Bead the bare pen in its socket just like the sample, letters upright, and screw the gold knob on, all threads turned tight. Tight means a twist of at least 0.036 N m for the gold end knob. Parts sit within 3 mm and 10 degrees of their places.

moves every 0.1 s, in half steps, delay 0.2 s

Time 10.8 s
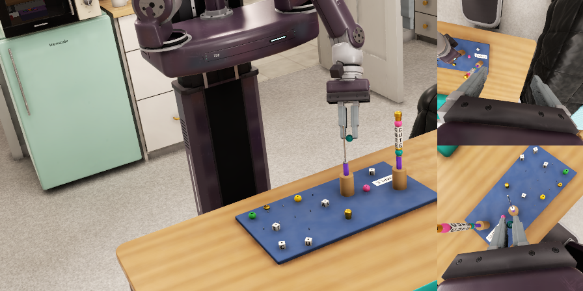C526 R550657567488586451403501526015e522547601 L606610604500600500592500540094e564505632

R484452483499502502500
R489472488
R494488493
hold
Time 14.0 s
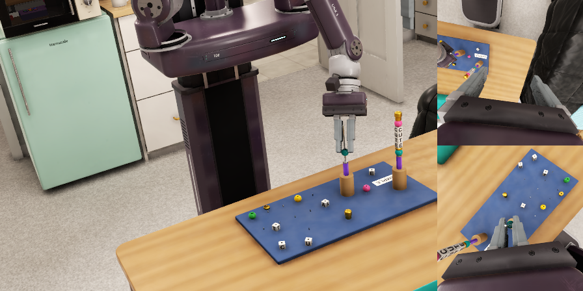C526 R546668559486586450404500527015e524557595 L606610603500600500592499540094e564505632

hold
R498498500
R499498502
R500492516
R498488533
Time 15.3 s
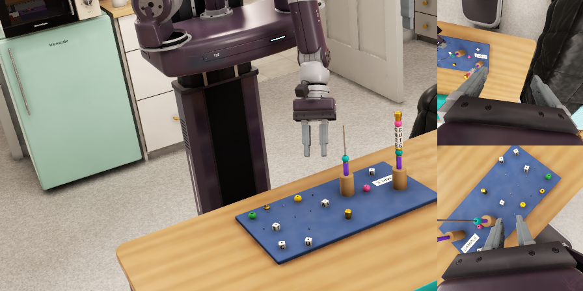C526 R524672566488586450403500522028e519554596 L606610603500600500592500540094e564505632

R407534467500488500500
R430540468500490500500
R458536473498492500500
R484526483
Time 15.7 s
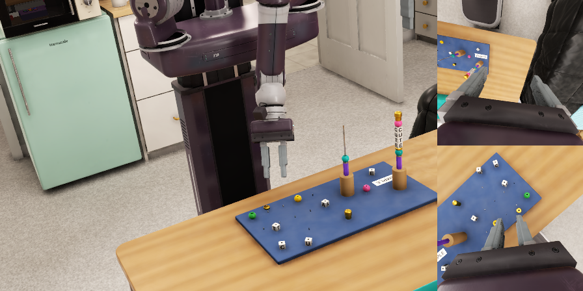C526 R502680559493586450401500513028e510562584 L606610604500600500592500540094e564505632

R496512493
hold
hold
hold
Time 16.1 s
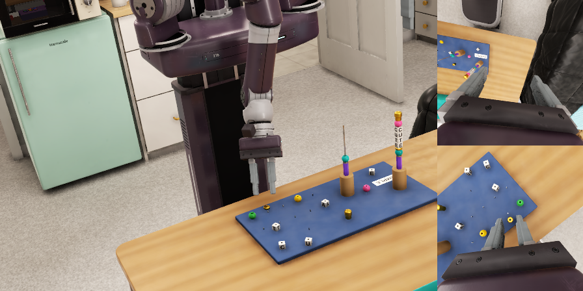C526 R498685555494586449401500510028e509566582 L606610603500600500592500540094e564505632

R498512492
R499524486
R499528486
R498524490
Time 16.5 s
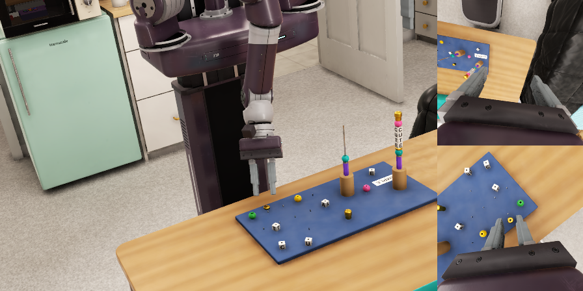C526 R498687554494586449401499510028e508569580 L606610604500600500592500540094e564505632

R499514494
R500502498500498498481
hold
hold
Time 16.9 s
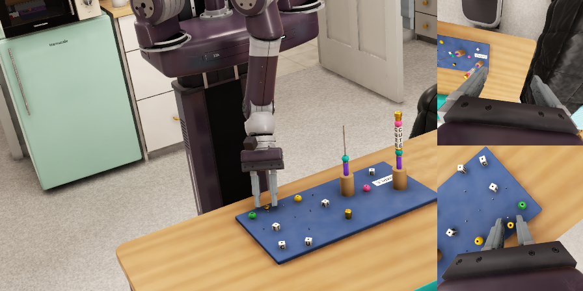C526 R498691552494586449401500510028e508573578 L606610603500600500592499540094e564505632

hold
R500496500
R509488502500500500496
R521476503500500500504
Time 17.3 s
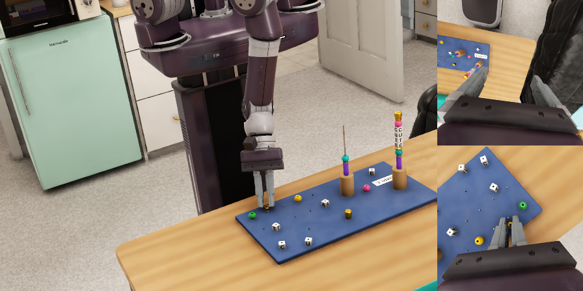C526 R498691552495586449400500510013e508572578 L606610603500600500592499540094e564505632

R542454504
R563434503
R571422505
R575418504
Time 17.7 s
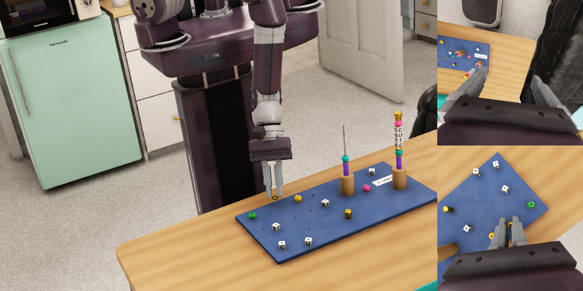C526 R508681552495586449400500509014e511562582 L606610604500600500592499540094e564505632

R575416504
R577416503
R577418503
R580420505
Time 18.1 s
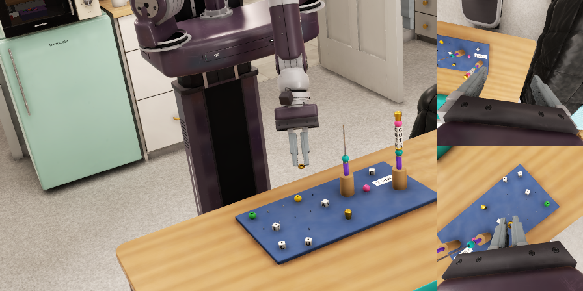C526 R525663553495586449400500509013e514546588 L606610604500600500592499540094e564505632

R571432505
R561444505
R540462504
R523478502
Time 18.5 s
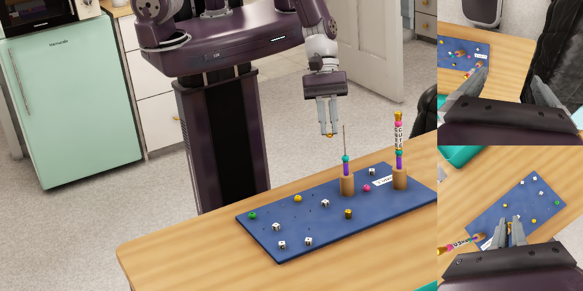C526 R541648554495586449400500509013e515536593 L606610604500600500592499540094e564505632

R511488501
R502496501
hold
hold
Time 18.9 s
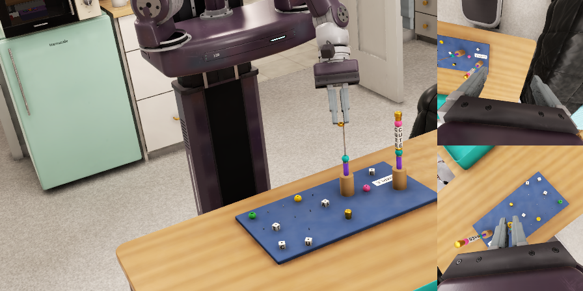C526 R545645555495586449400500509013e515535594 L606610603500600500592499540094e564505632

R501500512
R506500523
R507500521
R503502514
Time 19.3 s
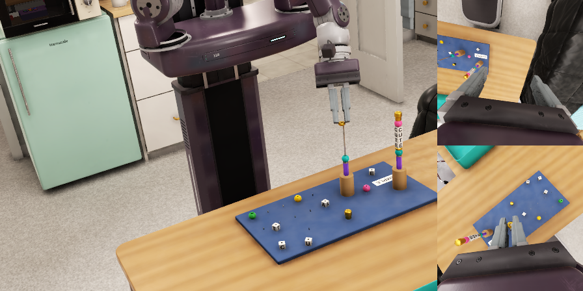C526 R546646557495586449400500509013e516536596 L606610603500600500592499540094e564505632

R500504506
R498506500
R498508499
R498508500
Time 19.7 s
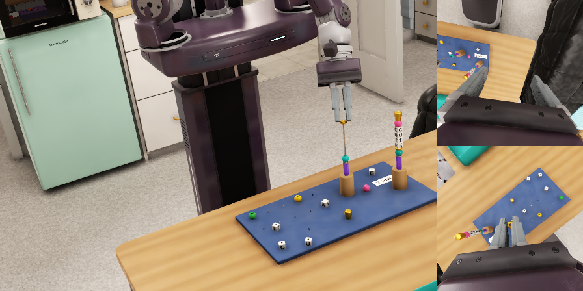C526 R547647559495586449400500509013e517537597 L606610604500600500592499540094e564505632

hold
hold
R496500501
hold
R496502501
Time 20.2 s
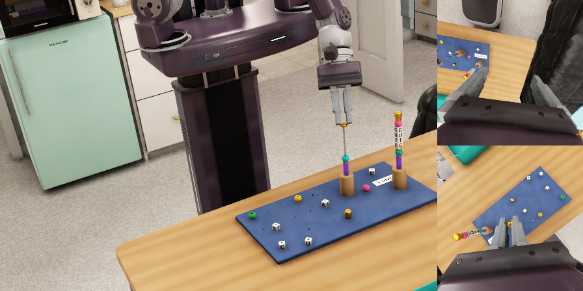C526 R547648559495586449400500509013e517538596 L606610604500600500592499540094e564505632

R498516500
R498536500
R498560500
R498572500
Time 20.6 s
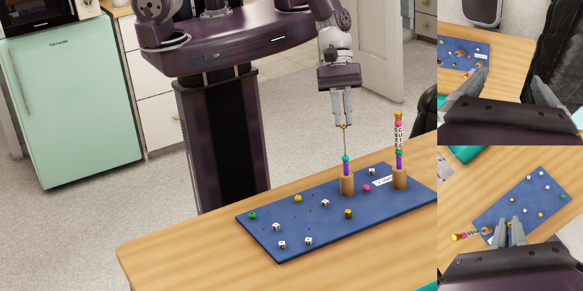C526 R547651559495586449400500510013e519541596 L606610604500600500592499540094e564505632

R498560500
R496540501500500498516
R499516502
hold
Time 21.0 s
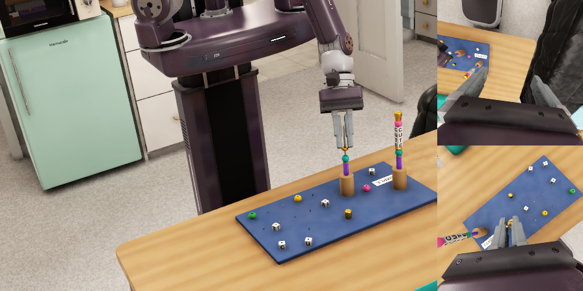C526 R547665558495586449400500510013e523553595 L606610603500600500592499540094e564505632

hold
R497498503
R500496515
R505498530
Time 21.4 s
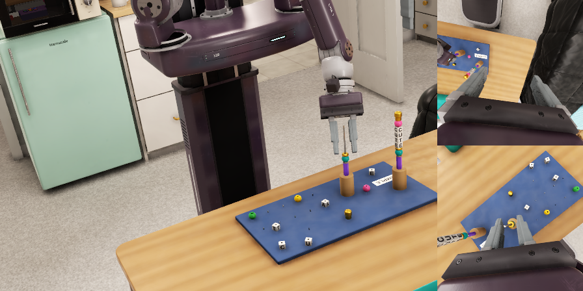C526 R547666559495586448400500510029e523553595 L606610604500600500592499540094e564505632

R518510547500504500500
R531526556502510500497
R546546552502514500500
R557560548500516500500
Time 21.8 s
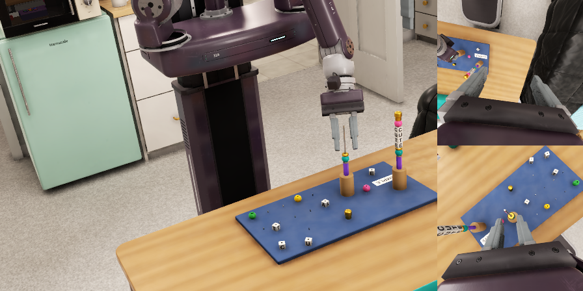C526 R550668566494585449401500512029e526557602 L606610604500600500592499540094e564505632

R552560543500510500500
R542552537501504498500
R527534526
R515520517
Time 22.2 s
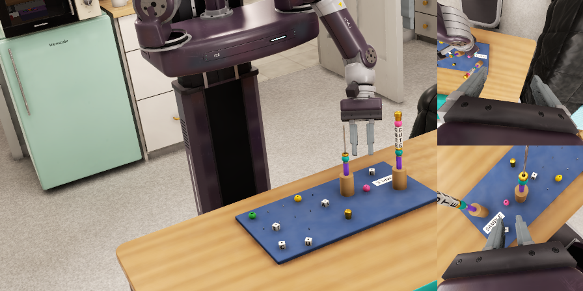C526 R561681577488585450402499522026e530576609 L606610603500600500592499540094e564505632

R508508506
hold
R498498500
hold
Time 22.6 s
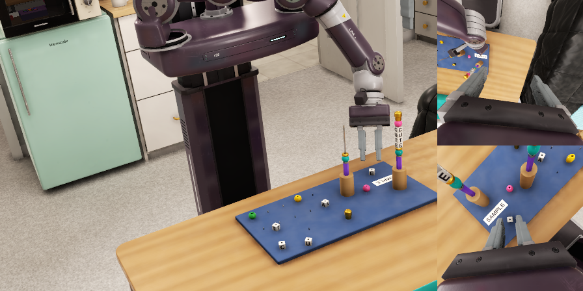C526 R565685580489586450402500522026e530580610 L606610604500600500592499540094e564505632

R498500500
R497512495500496500500
R495522487500494500500
R497526486
R497524488
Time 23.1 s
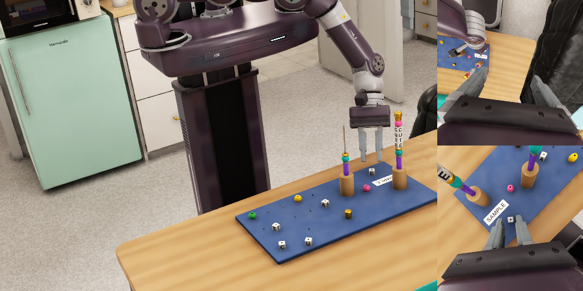C526 R565687579489586450402500520026e530582609 L606610604500600500592499540094e564505632

R496512493
R498502499500500500482
hold
hold
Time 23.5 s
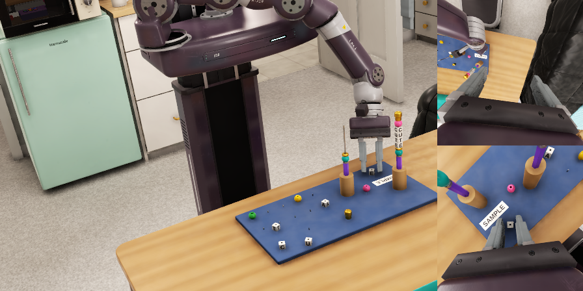C526 R564691576490586450402500519026e529586608 L606610603500600500592499540094e564505632

hold
R496496501
R491484498500496498495
R486468493500492498500
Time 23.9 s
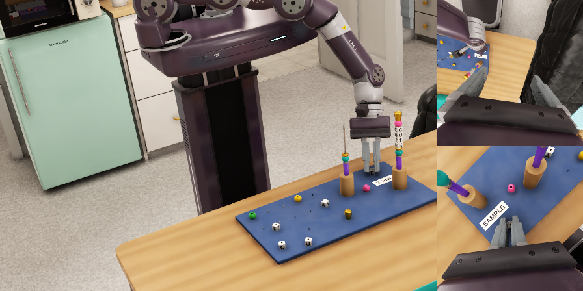C526 R564691576490586450402499519012e529586608 L606610604500600500592499540094e564505632

R474442486498482500500
R464418480499470502500
R455404478500462502500
R451400477500458500500
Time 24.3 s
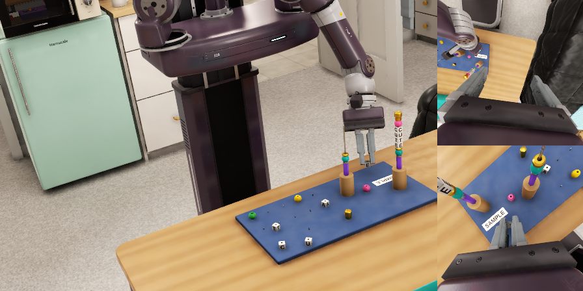C526 R560679574498586449400500505012e528568606 L606610604500600500592500540094e564505632

R451398477498456500500
R453402479499456502500e449394478 Le502502500
R458410482499460502500
R467426483499468502500
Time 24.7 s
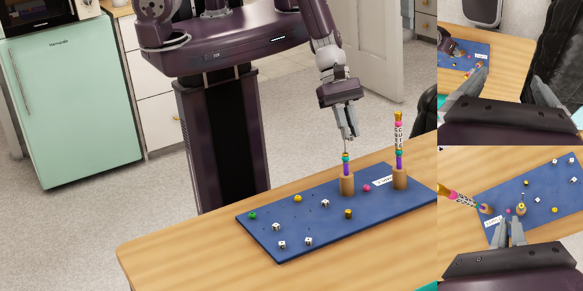C526 R550657569515586451404501471012e518542601 L606610603500600500592500540094e564505632

R476450487498478500500
R484470492498488500500
hold
R498494499
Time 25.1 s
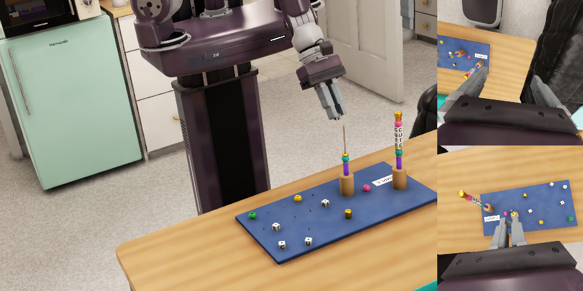C526 R544646566524586454411500454012e509530598 L606610604500600500592500540094e564506632

hold
hold
R501500489
R507500478
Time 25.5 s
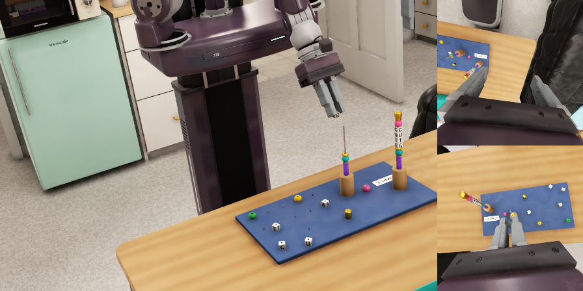C526 R544645566523586454411500454012e508530598 L606610604500600500592500540094e564505632

R510500473
R510500475
R506500482
R503500489
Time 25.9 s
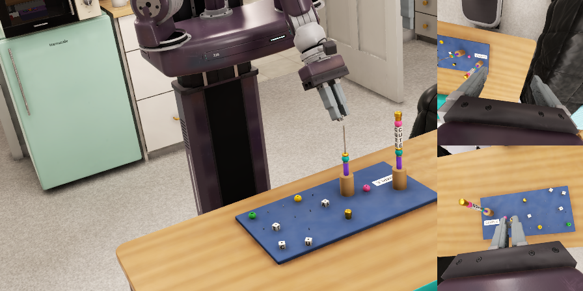C526 R547646561523586454411500454012e509531595 L606610603500600500592499540094e564505632

R501502496
R498504500
R496508501
R496508501
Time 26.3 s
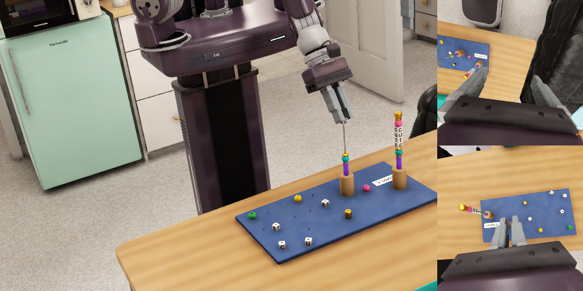C526 R547647559523586454411500454012e510532593 L606610604500600500592499540094e564505632

R498504500
hold
hold
hold
